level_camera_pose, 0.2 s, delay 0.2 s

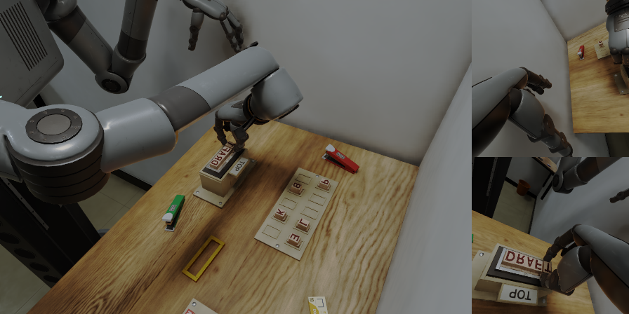R -44 510 557, -9 99 7, -65 -11 75, 9, tips 17 28 123, 25 63 124, 6 45 64, -14 42 56. L -78 374 777, 0 100 0, -99 0 12, 96, tips 17 13 122, 29 -106 123, 6 -107 125, -18 -107 121. Base. Camera 605, -5 71 71, 100 6 0
R489627389491599507435489575009t500500500i500500500m500500500r500500500 L480593444500600500401500512096t500500500i500500500m500500500r500500500 B500500500

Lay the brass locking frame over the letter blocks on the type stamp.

R489621389492599507435489575014t500497500i500505500m500499506r500499505
